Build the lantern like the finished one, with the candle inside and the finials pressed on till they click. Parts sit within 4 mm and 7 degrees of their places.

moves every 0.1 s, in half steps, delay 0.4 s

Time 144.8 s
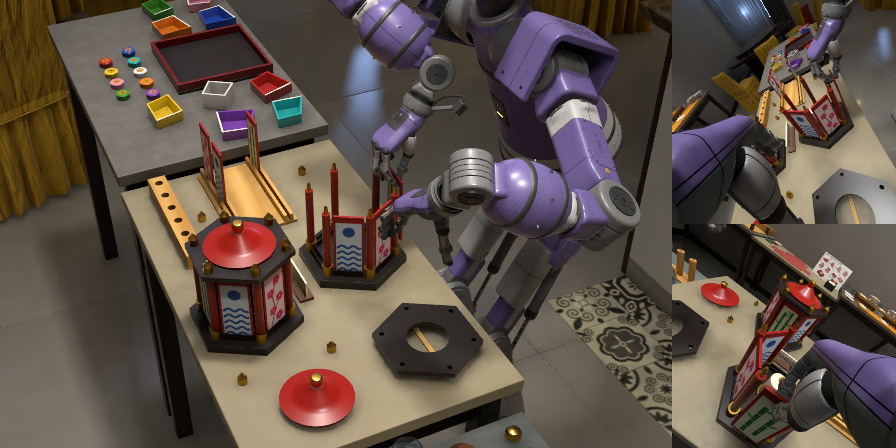C538 R521781652502600498412501452000t516542624i522557624m503556623r490540566e492692703 L530760574500600500570500429096t515512623i521394624m504394625r487393622e604747575

hold
hold
hold
hold
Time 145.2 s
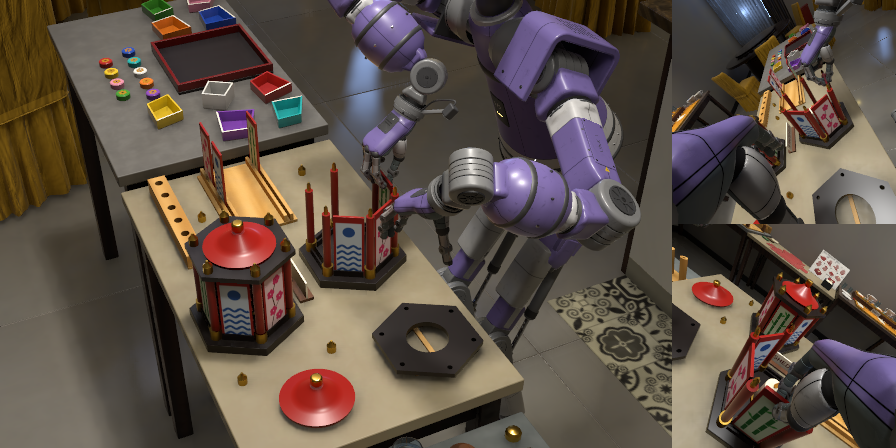C538 R518781651502600499412501453000t516542624i522557624m503556623r490540566e491692704 L530760574500600500570500429096t515512623i521394624m504394625r487393622e604747575

R500500500500498500500
R499502499500496500500
R499506499
R499512499
R500520500e490528496
R500524500e487540496
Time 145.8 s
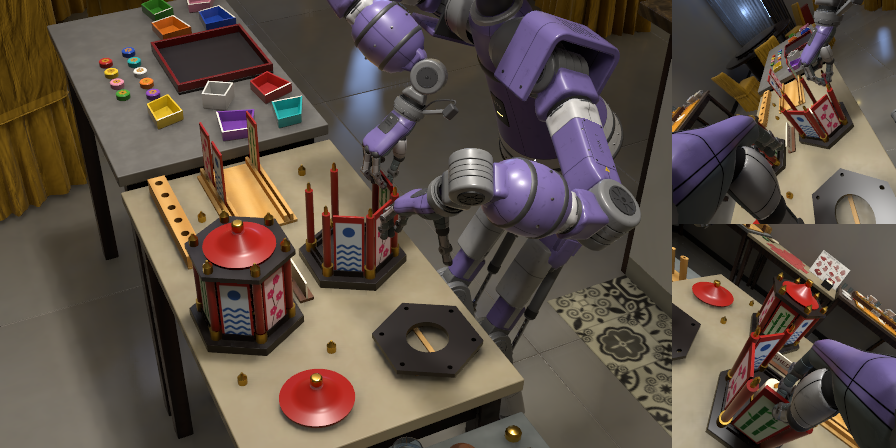C538 R518781651502600499412501452000t516542624i522557624m503556623r490540566e491693705 L530760574500600500570500429096t515512623i521394624m504394625r487393622e604747575

R500516500e486534501
R500506500e493516502
hold
hold
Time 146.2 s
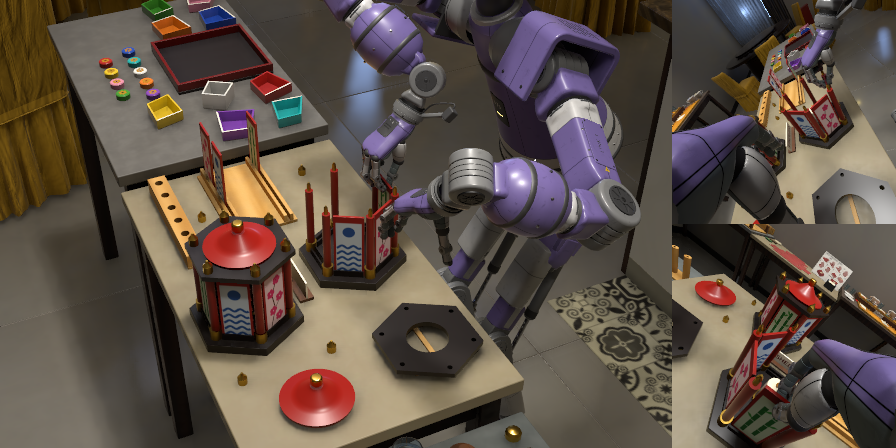C538 R518785650502600499413501451000t516542624i522557624m503556623r490540566e489698704 L530760574500600500570500429096t515512623i521394624m504394625r487393622e604747575

Rt498495501i500503500m500504500
Rt497492501i499503500
Ri499503500
Rt499495500i499503500m500504500
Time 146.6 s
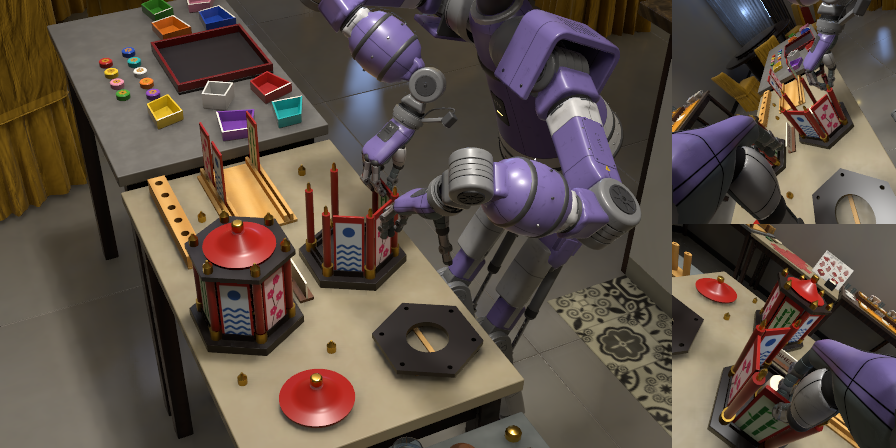C538 R518786650502600499413501451000t516542624i522557624m503556622r490540566e488700704 L530760574500600500570500429096t515512623i521394624m504394625r487393622e605747575

Rt499500500i500503501m500501502
Rt500502500m500499501
Ri500500501m501497501
Rt500502500m500499501
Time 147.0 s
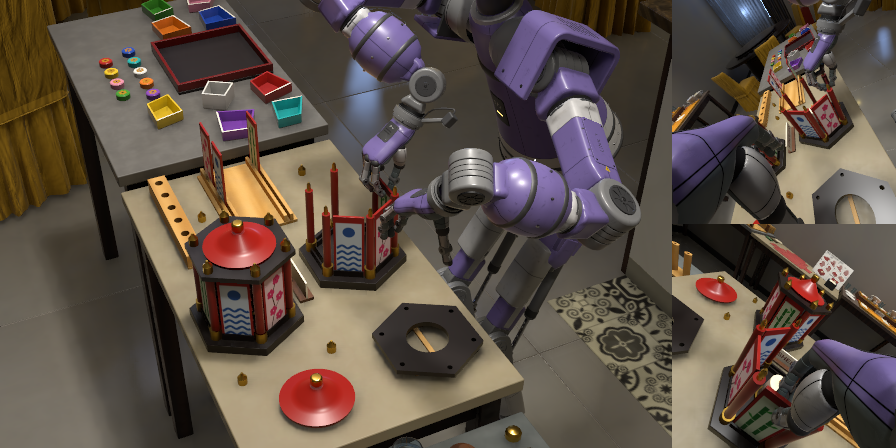C538 R518786650502600499413501451009t514536624i521560624m503559622r490540566e488700704 L530760574500600500570500429096t515512623i521394624m504394625r487393622e604747575

Ri500499500m500500501
Rm500500501
hold
hold
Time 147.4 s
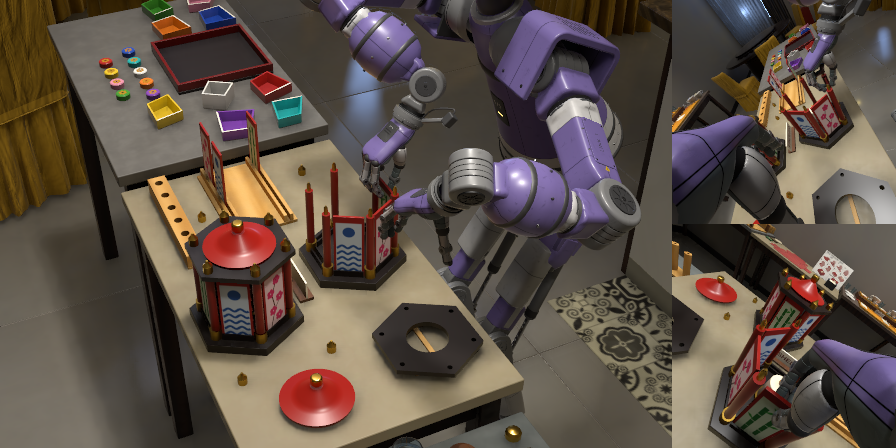C538 R518786650502600499413501451010t513536624i521563625m504560624r490540566e488700704 L530760574500600500570500429096t515512623i521394624m504394625r487393622e604747575

hold
hold
hold
R500484500t502495500i503499500m502502500
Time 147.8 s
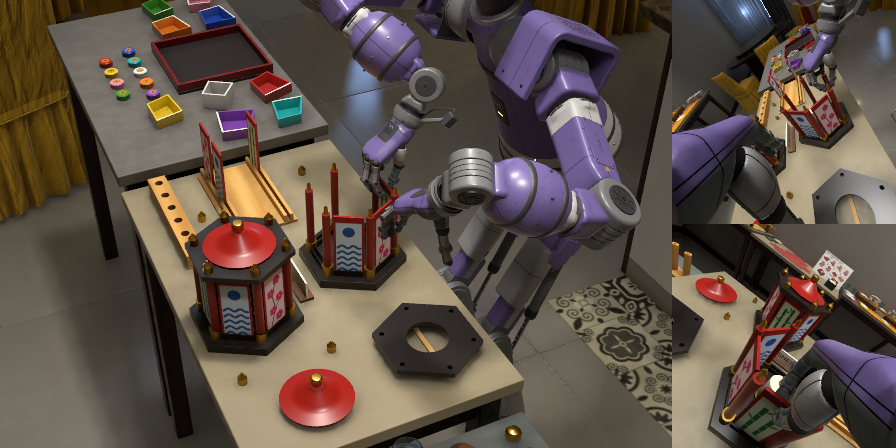C538 R518786650502600499413501451009t513537624i521562625m504559625r490540566e488700704 L530760574500600500570500429096t515512623i521394624m504394625r487393622e604747575

R500470500t502491500i503504500m502506500
R500460500m502506500
R497456503t500495500e507464519
R481448512i500501500
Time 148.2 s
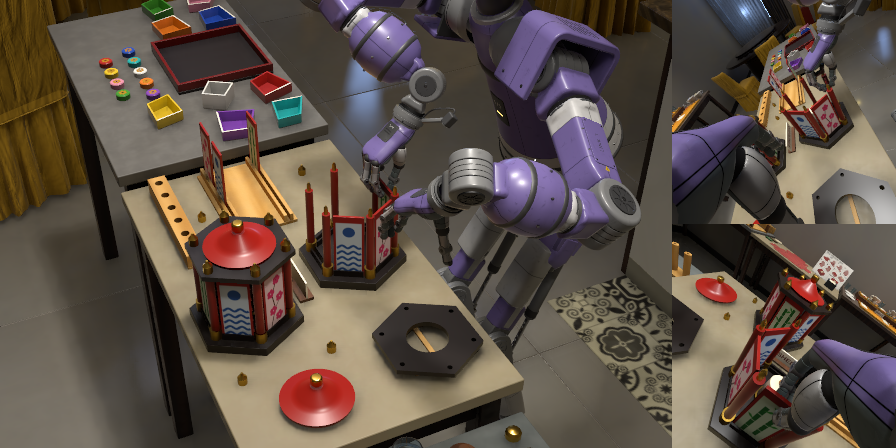C538 R518786650502600499413501451009t513537624i521562625m504559625r490540566e488699704 L530760574500600500570500429096t515512623i521394624m504394625r487393622e604747575

R460446523
R434454537500502500500
R415472550
R408482554500502500500e487498613
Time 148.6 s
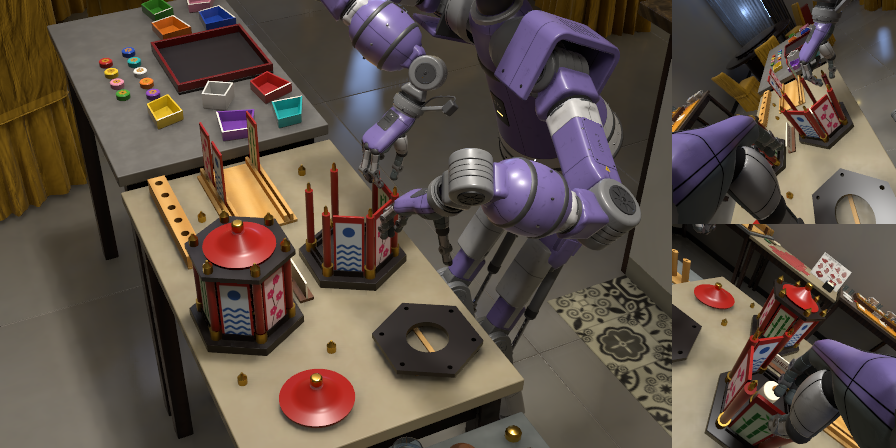C538 R517778651502600499413501451022t515529624i524566625m506565625r490540566e489694707 L530760574500600500570500429096t515512623i521394624m504394625r487393622e604747575

R408484554e497498611
R408484554501504501500
R408484557
R414490562
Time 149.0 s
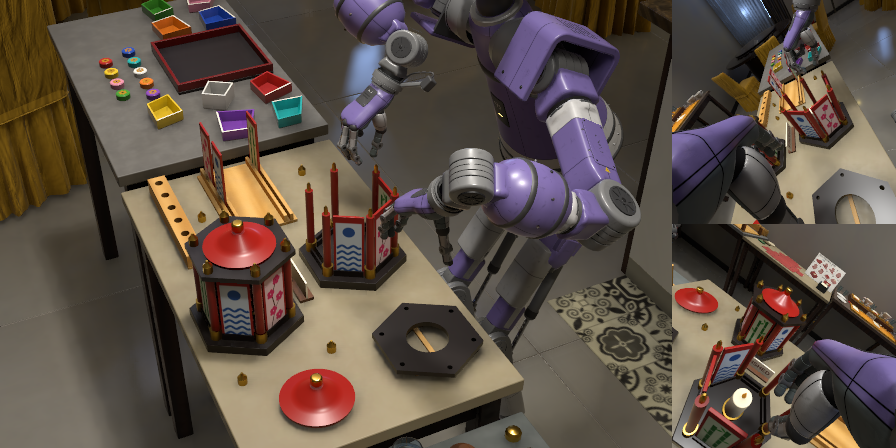C538 R505769658501600499412501452023t515528624i524566625m506566625r490540566e485689726 L530760574500600500570500429096t515512623i521394624m504394625r487393622e604747575

R417498568500504500500e515524594
R422506572e516538593
R429514576500502503500e519552590
R436524583501502501500
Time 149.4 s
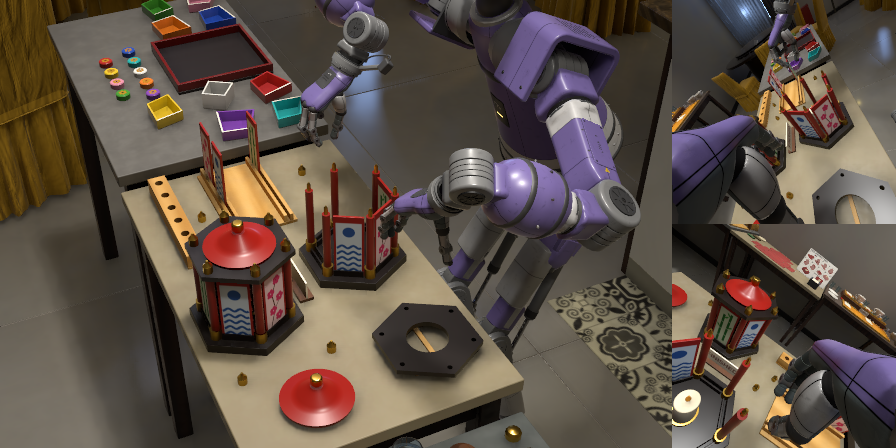C538 R483765671501600499411501454023t515528624i524566625m506566625r490540566e486692755 L530760574499600500570500429096t515512623i521394624m504394625r487393622e604747575

R438526587501504501500
R444528586e537554579
R445532588501502501500
R445534588501504501500
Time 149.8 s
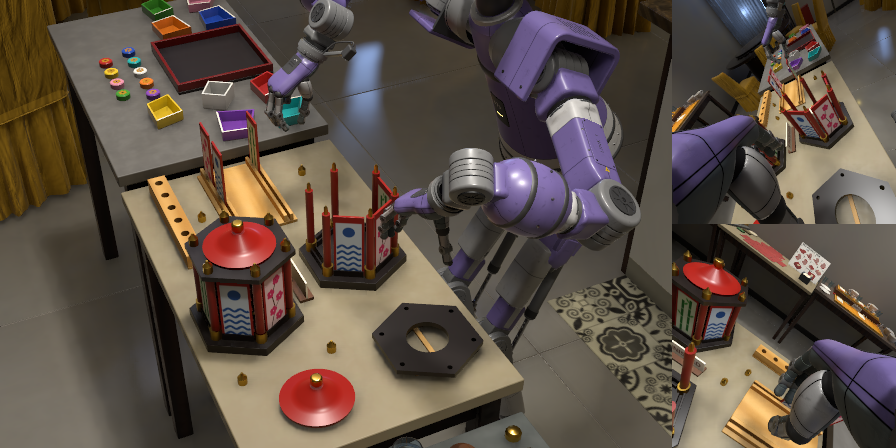C538 R469767684501600499411501455023t515528624i524566625m506566625r490540566e489698770 L530760574500600500570500429096t515512623i521394624m504394625r487393622e604747575

R446534583
R453546576
R462556563499502501500
R478558537
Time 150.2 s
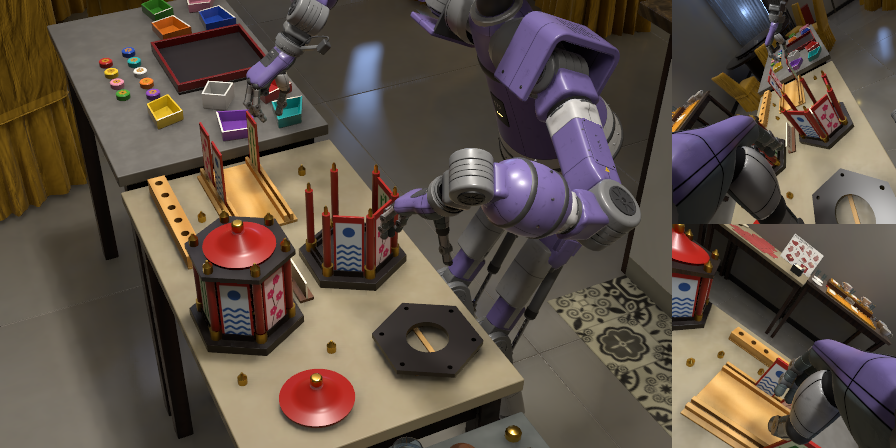C538 R454774705501600500410500457023t515528624i524566625m506566625r490540566e498711789 L530760574500600500570500429096t515512623i521394624m504394625r487393622e604747575

R492546512
R500528500
R501510499
hold
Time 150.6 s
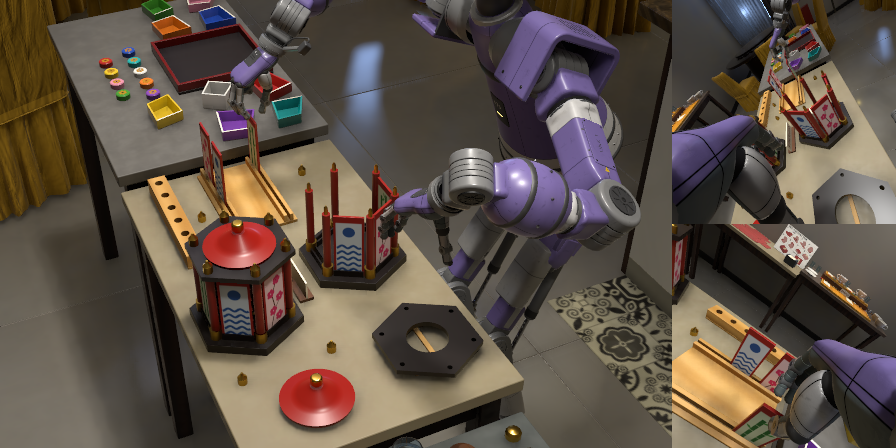C538 R446783719501600500409500458023t515528624i524566625m506566625r490540566e503717795 L530760574500600500570500429096t515512623i521394624m504394625r487393622e604747575

hold
Rt501507500i498497500m498496500
Rt500508500m498494499
Rt501509500i499496500m498494499
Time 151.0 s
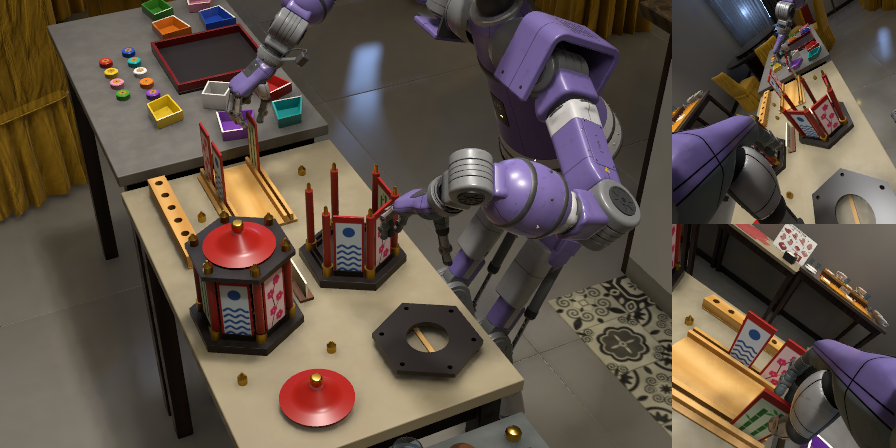C538 R445789721500600500409500459023t515528624i524566625m506566625r490540566e502719795 L530760574500600500570500429096t515512623i521394624m504394625r487393622e604747575

Rt501510498i500495499m499494497
Rt502510498i500495499m500494498
Ri499495499m500494498
Rt501508498i499495499
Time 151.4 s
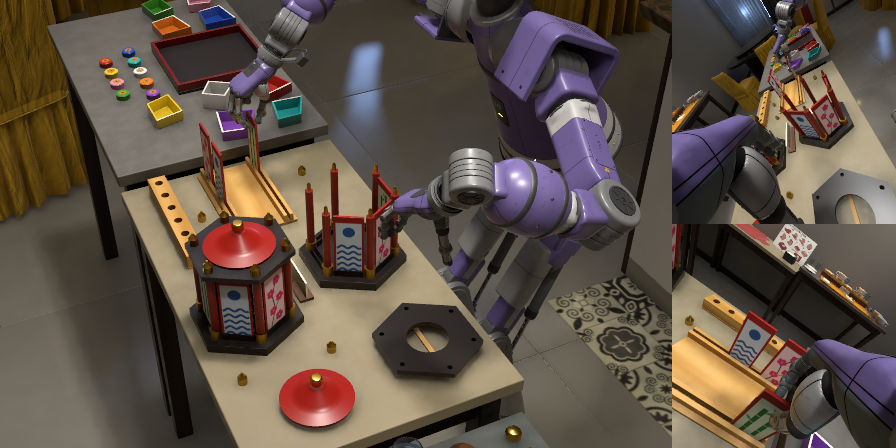C538 R445789721500600500409500459011t515535625i522563625m504560625r490540566e502719795 L530760574500600500570500429096t515512623i521394624m504394625r487393622e604747575

Rt501512496i499495499m500494497
Rt501515495i499494499m501493497
Rt501515494i500494498
Rt501516494i500494498
Rt500516493
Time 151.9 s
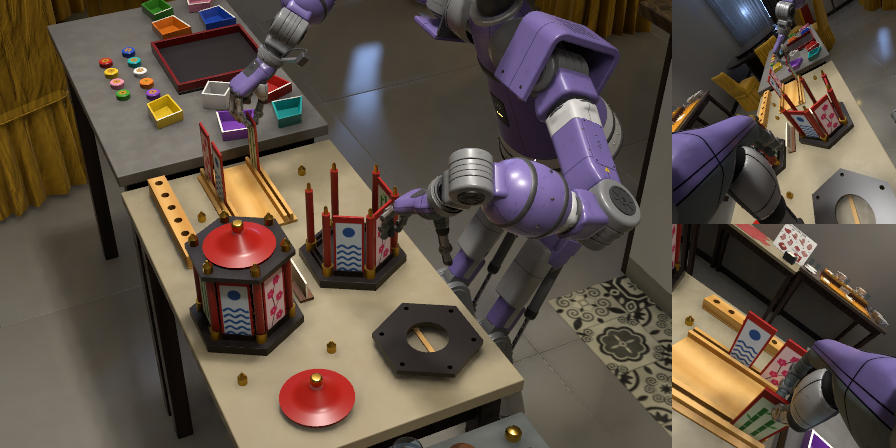C538 R445789721500600500409500458001t516542624i521557625m504557623r490540566e502719795 L530760574500600500570500429096t515512623i521394624m504394625r487393622e604747575

R500498500
R500480500
R499458499
R499446499
R500450500
R500468500
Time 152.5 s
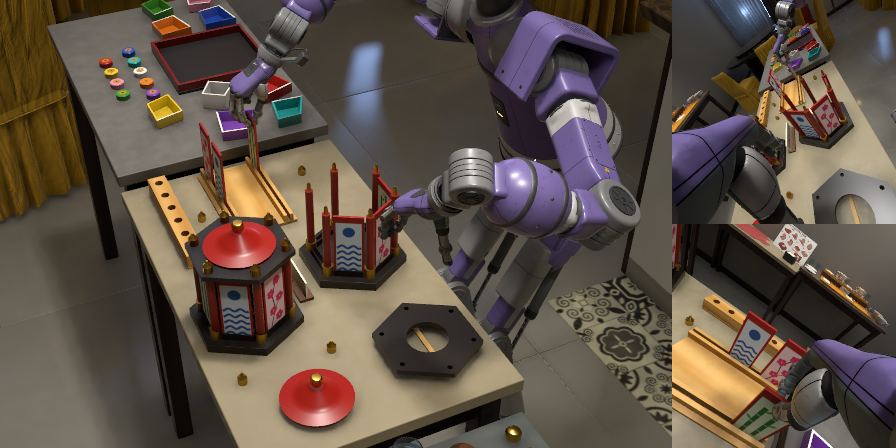C538 R445789721500600500409500458000t516542624i522558625m505557624r490540566e502719795 L530760574500600500570500429096t515512623i521394624m504394625r487393622e604747575

R500488500
hold
hold
R505498480
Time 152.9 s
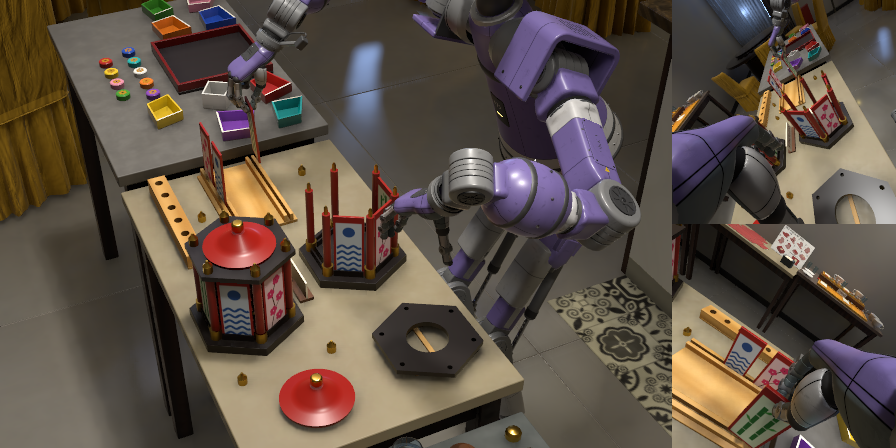C538 R445778721500600499409500459000t516543623i522558625m505557624r490540566e504717796 L530760574500600500570500429096t515512623i521394624m504394625r487393622e604747575

R509494454
R515490424499498501500
R518488403500496503500
R521488393500496503500e441472425
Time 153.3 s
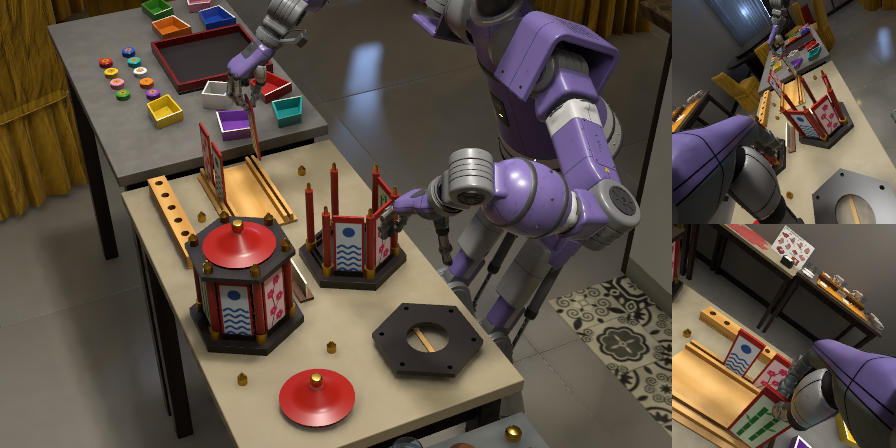C538 R445778719500600500409500459000t516543623i522558625m505557624r490540566e503716795 L530760574500600500570500429096t515512623i521394624m504394625r487393622e604747575

R521486390499496501500e445470415
R521486390497498503500e449472413
R521486393497498503500e456478409
R521486393497496503500e461480403
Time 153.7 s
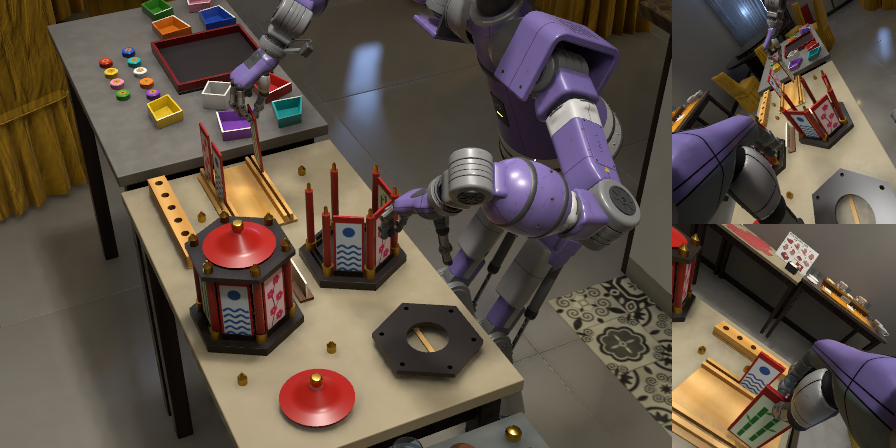C538 R449775701499600500410499457000t516543623i522558625m505557624r490540566e493712783 L530760574500600500570500429096t515512623i521394624m504394625r487393622e604747575

R522488396
R526490394496496502500
R531496394e481496399
R539504400497496503500e489496399
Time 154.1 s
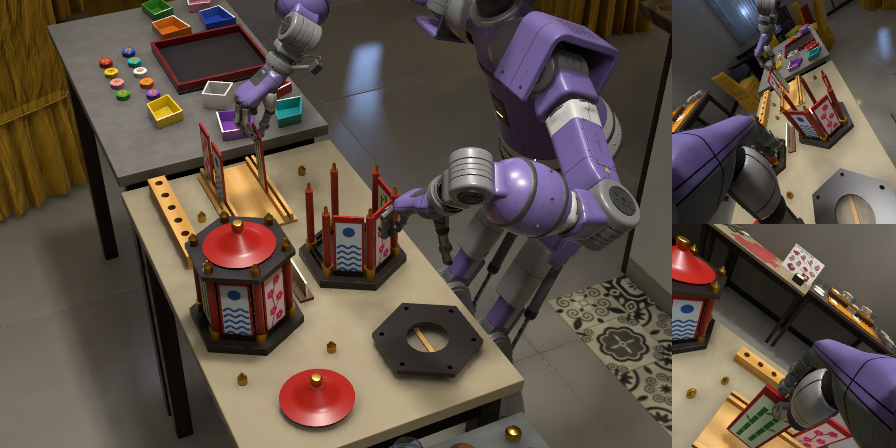C538 R453772677497600498411496455000t516543623i522558625m505557624r490540566e483707763 L530760574500600500570500429096t515512623i521394624m504394625r487393622e604747575

R550514405e494502403
R562524410497496503500e498514404
R565536422e501524412
R566536430497498503500e508520413
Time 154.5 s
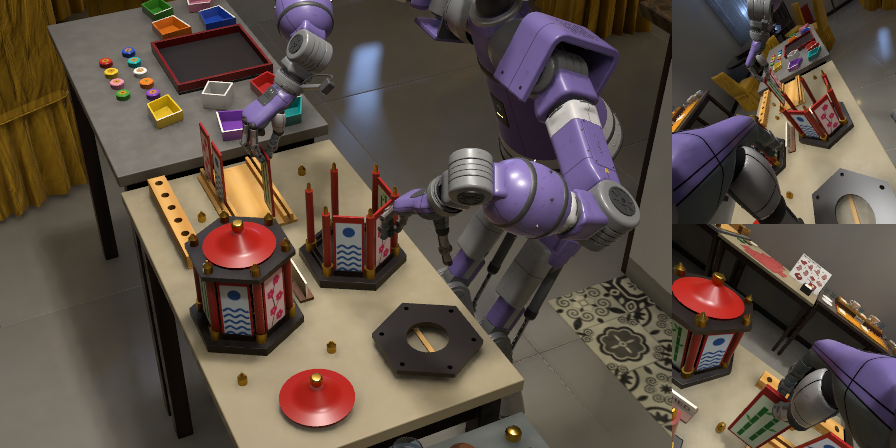C538 R460772655496600497412495453000t516543623i522558625m505557624r490540566e479706742 L530760574500600500570500429096t515512623i521394624m504394625r487393622e604747575

R564538444499498501500
R552524472499498501500
R538510497
R529502510
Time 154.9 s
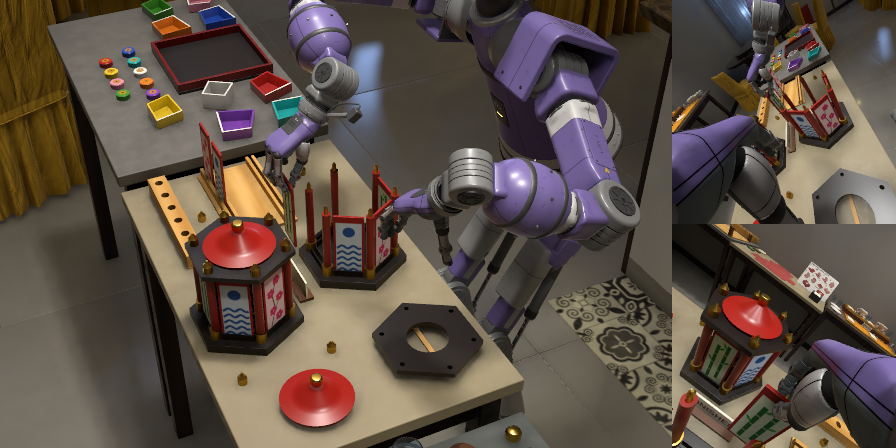C538 R473778638494600496413493451000t517543623i522558625m505557624r490540566e480709723 L530760574500600500570500429096t515512623i521394624m504394625r487393622e604747575

R525500511
R513500506
hold
hold
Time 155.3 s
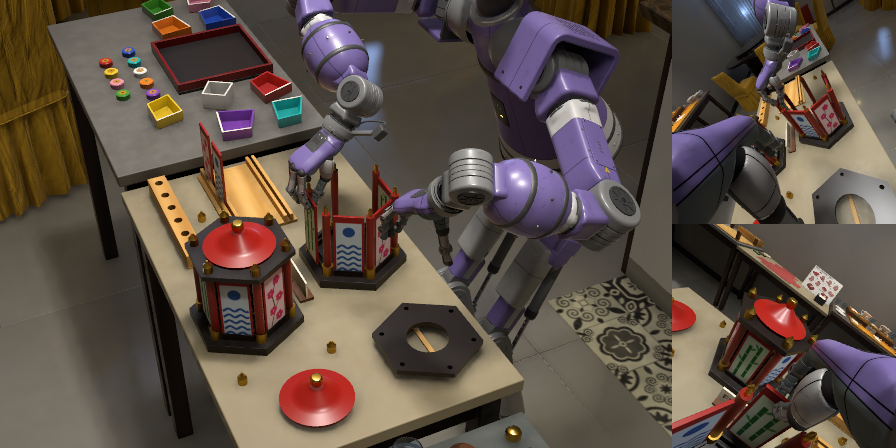C538 R483781635494600495413492451000t517543623i522558625m505557624r490540566e481711717 L530760574500600500570500429096t515512623i521394624m504394625r487393622e604747575

hold
hold
hold
R501502501
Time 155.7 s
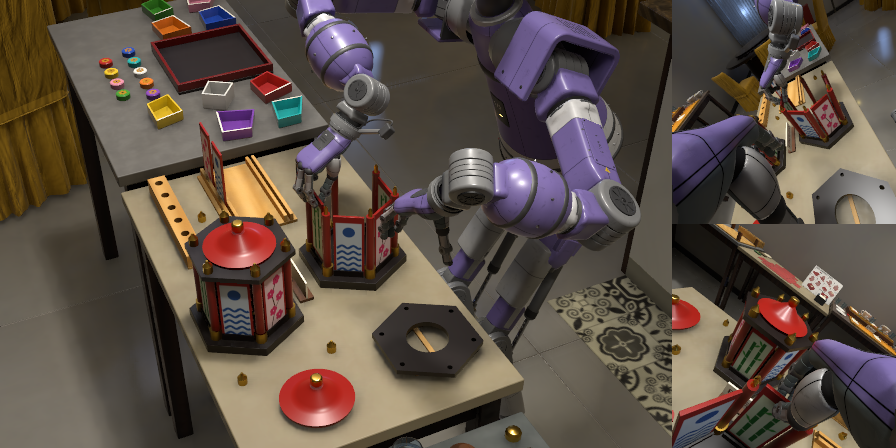C538 R484781636494600495413492451000t517543623i522558625m505557624r490540566e481711717 L530760574500600500570500429096t515512623i521394624m504394625r487393622e604747575

R501508501
R501516501
R500520500
R500520500
R500514500
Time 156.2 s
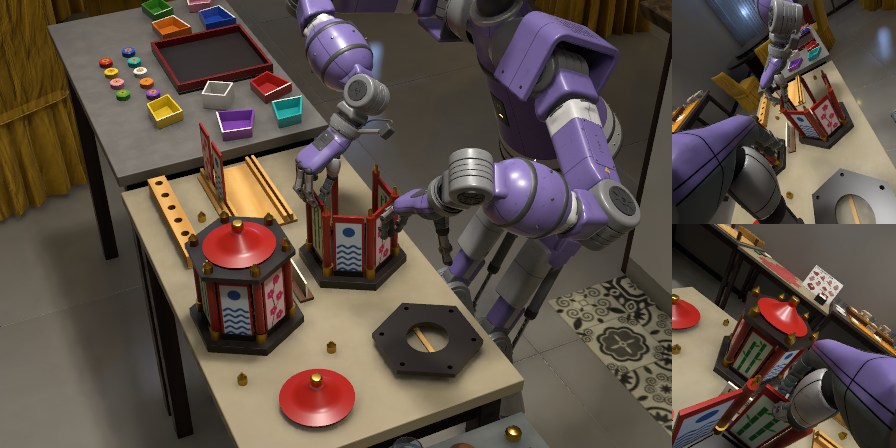C538 R484782636494600495413492451000t517543623i522558625m505557624r490540566e481712717 L530760574500600500570500429096t515512623i521394624m504394625r487393622e604747575

hold
hold
Rt497495501i500503500m500504499
Rt496491502
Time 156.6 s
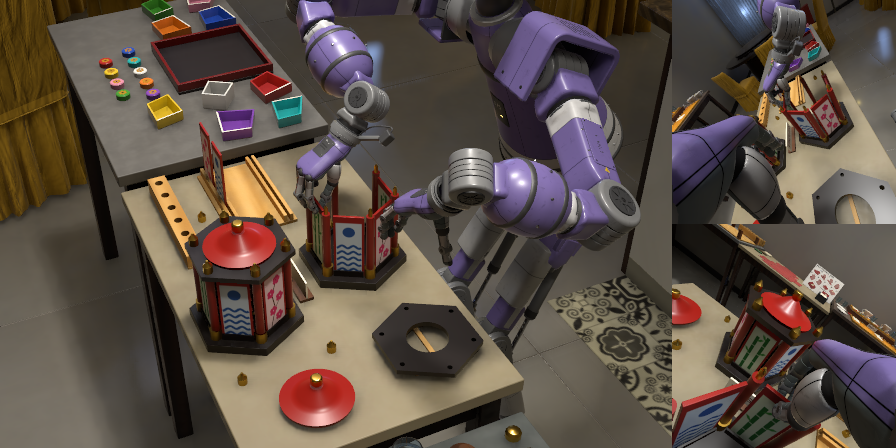C538 R484786636494600495413492451000t517543623i522558625m505557624r490540566e480714716 L530760574500600500570500429096t515512623i521394624m504394625r487393622e604747575

Rt495489503i499503500m501504500
Rt498494502i499503500m500505501
Rt500502499i500503500m500503501
Rt501506498i500502500m499501501
Rt501505498m499499501
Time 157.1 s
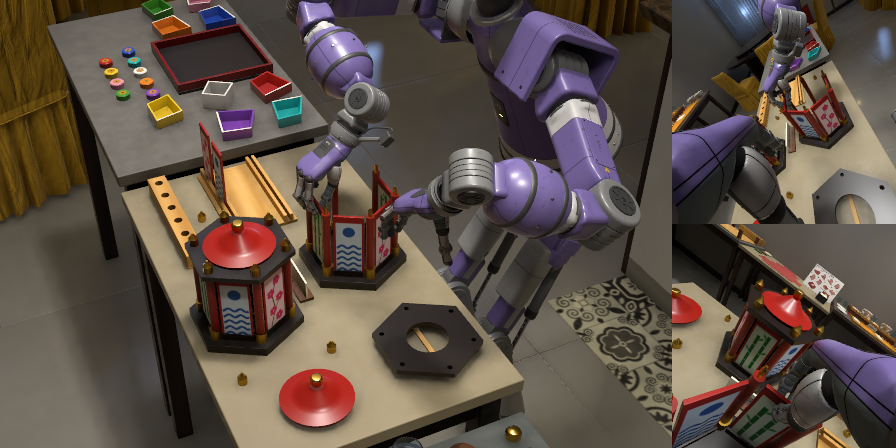C538 R485786636494600495413492451008t514537625i522561625m505560623r490540566e480714716 L530760574500600500570500429096t515512623i521394624m504394625r487393622e604747575

Rt500503499
Ri500499500m500499501
hold
hold
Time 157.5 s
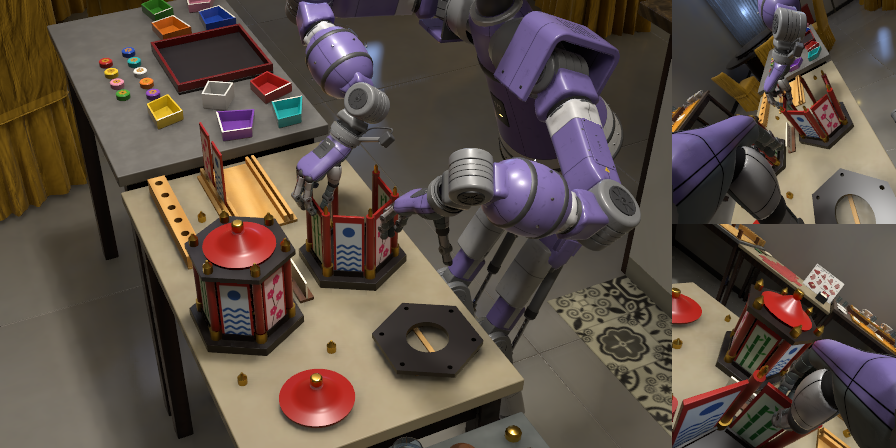C538 R485786636494600495413492451011t513537625i521564625m504563624r490540566e480714716 L530760574500600500570500429096t515512623i521394624m504394625r487393622e604747575

hold
hold
hold
hold
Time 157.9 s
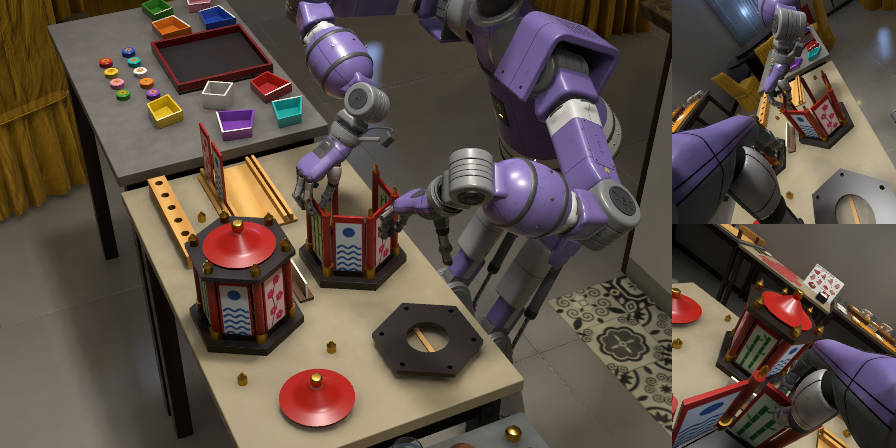C538 R485786636494600495413492451009t513539624i521563625m504562625r490540566e480714716 L530760574500600500570500429096t515512623i521394624m504394625r487393622e604747575

hold
R500484500t502489500i503502500m502503500e501484501
R500470500i503503500m502504500e503472503
R501460499
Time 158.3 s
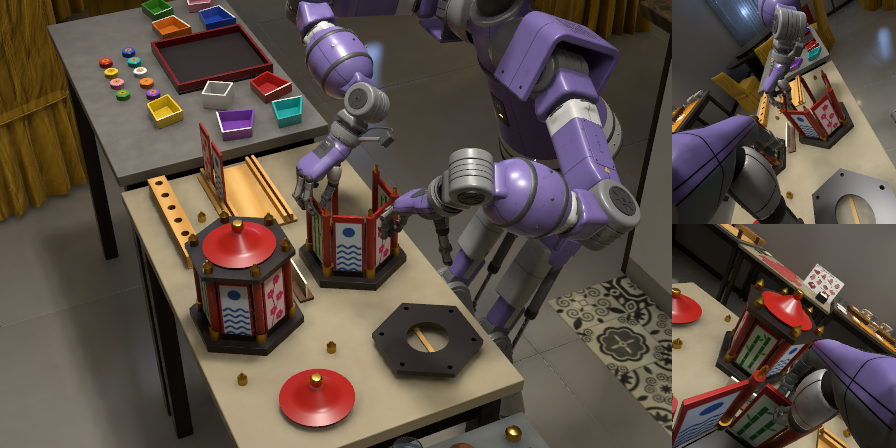C538 R485786636494600495413492451008t513539624i521563625m504562625r490540566e480714716 L530760574500600500570500429096t515512623i521394624m504394625r487393622e604747575

R499456501
R486446512
R472438526501502499500
R453444546
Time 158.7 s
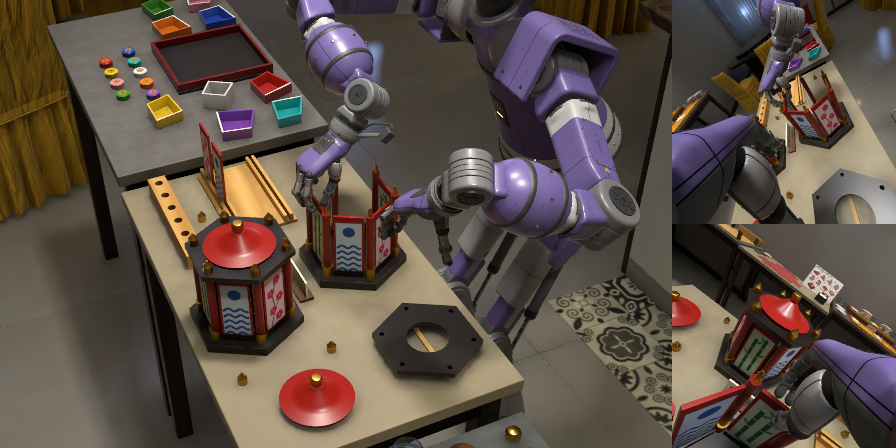C538 R485782636494600495413492451020t515530624i524565625m506565625r490540566e481710717 L530760574500600500570500429096t515512623i521394624m504394625r487393622e604747575

R435460563503502497500e494476581
R426480573503504497500e497488587
R424494572e497500584
R423506573501504499500e501510579
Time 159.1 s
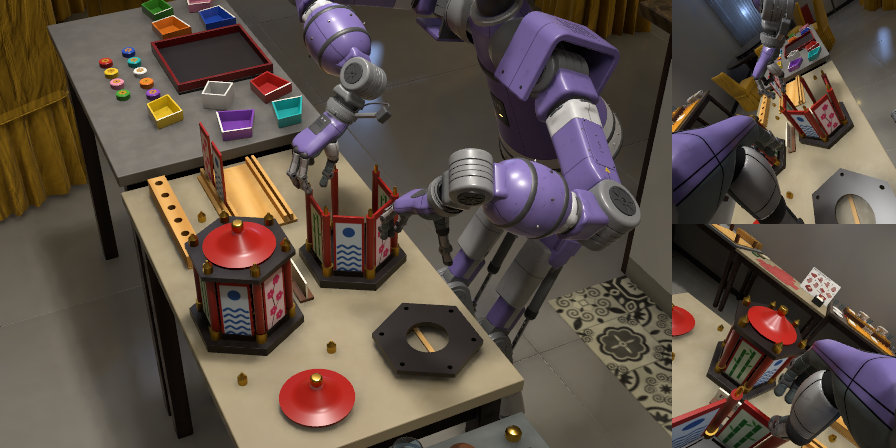C538 R481770639494600495413493451022t515529624i524566625m506566625r490540566e480704726 L530760574500600500570500429096t515512623i521394624m504394625r487393622e604747575

R424516572503504497500e502514572
R425522575503504497500e506518568
R427526572501504499500e507520561
R426528570501504499500
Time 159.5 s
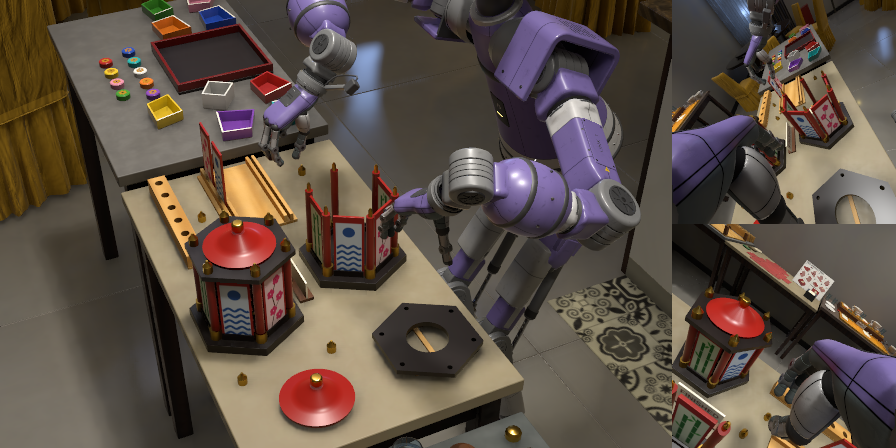C538 R465766654496600497412495453022t515529624i524566625m506566625r490540566e480703744 L530760574500600500570500429096t515512623i521394624m504394625r487393622e604747575

R427530569503504497500
R424530572503504497500
R430530569501504499500e509518535
R439542561501504499500e505522524
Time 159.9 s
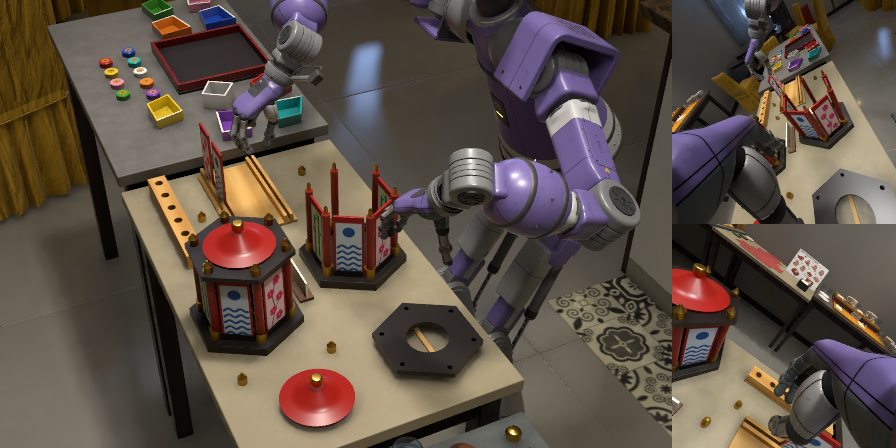C538 R449771670498600498411497455023t515529624i524566625m506566625r490540566e481708757 L530760574500600500570500429096t515512623i521394624m504394625r487393622e604747575

R450552549e504522517
R470556527
R489548509
R500528500
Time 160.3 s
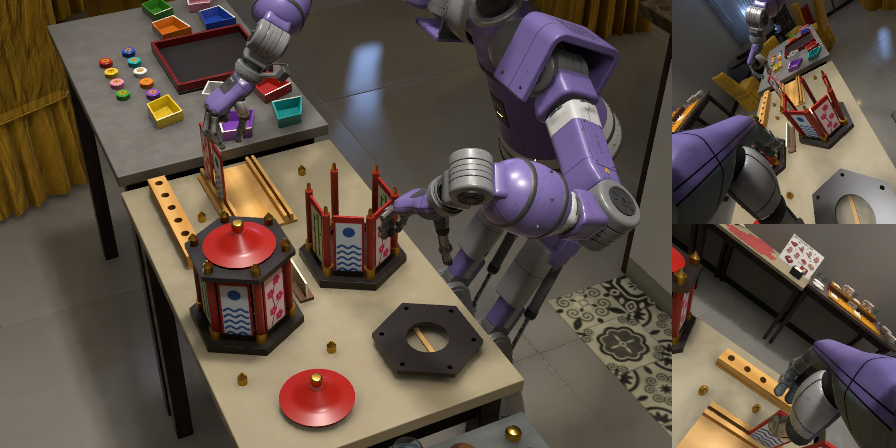C538 R436777683500600500409500458023t515529624i524566625m506566625r490540566e483711764 L530760574500600500570500429096t515512623i521394624m504394625r487393622e604747575

hold
hold
hold
hold
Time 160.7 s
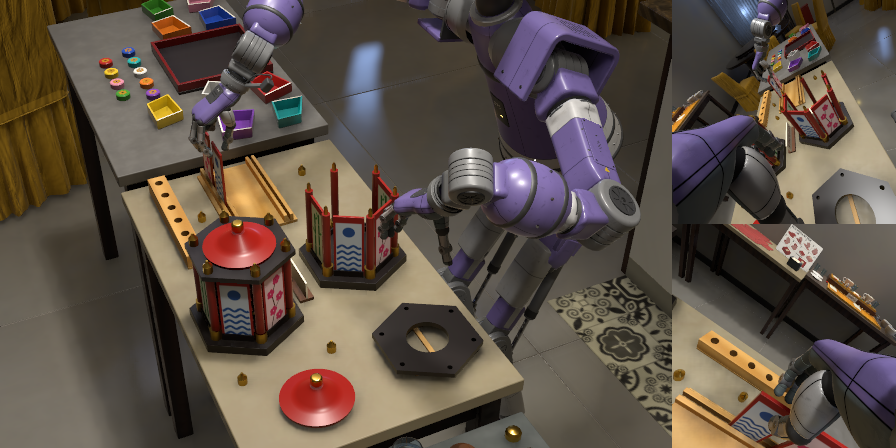C538 R428788690500600500409500458023t515529624i524566625m506566625r490540566e483716765 L530760574500600500570500429096t515512623i521394624m504394625r487393622e604747575

Rt501506500i498497500m498496500
Rt500506500m498494498
Rt500507500i498496500m499494498
Rt501508500i499495500m500494498
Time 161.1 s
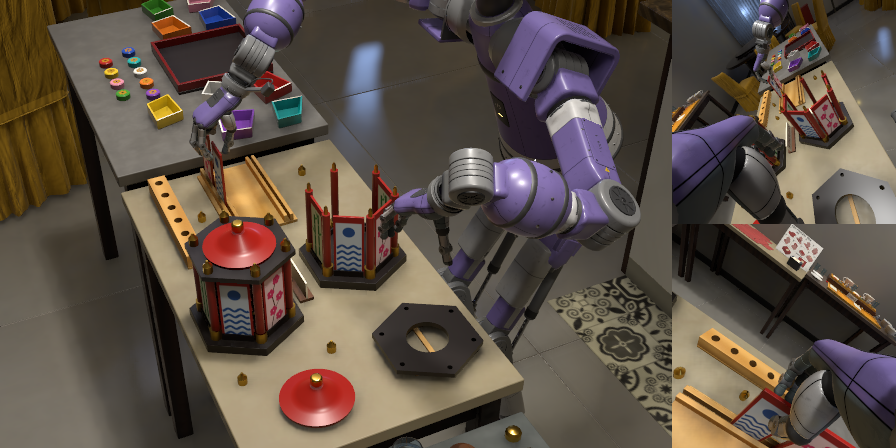C538 R429789690500600500409500458023t515529624i524566625m506566625r490540566e482717765 L530760574500600500570500429096t515512623i521394624m504394625r487393622e604747575

Rt501509499i500495499m500495499
Rt502509499i500494499m500495499
Rt501508498i500494498m500495498
Rt501511496i499494498m500494498
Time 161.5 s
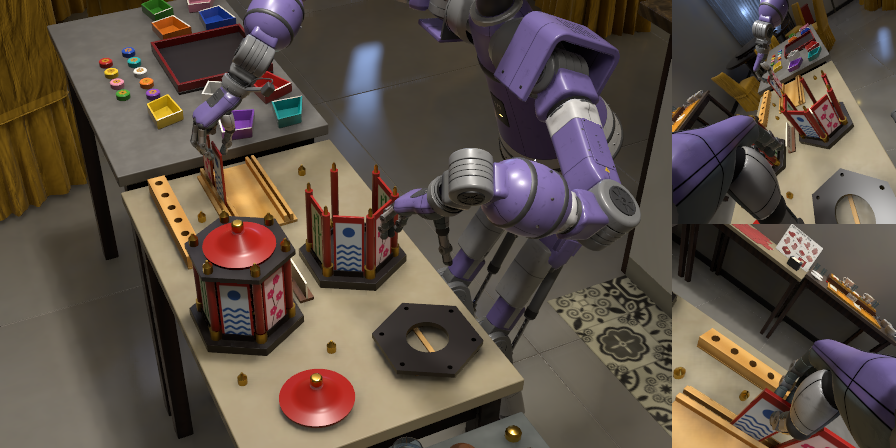C538 R429789690500600500409500458013t515534624i522563625m504561624r490540566e482717765 L530760574500600500570500429096t515512623i521394624m504394625r487393622e604747575

Rt501513495i499493497m500494497
Rt501515495i499494498m500493497
Rt501516493
Rt501517493m500493496
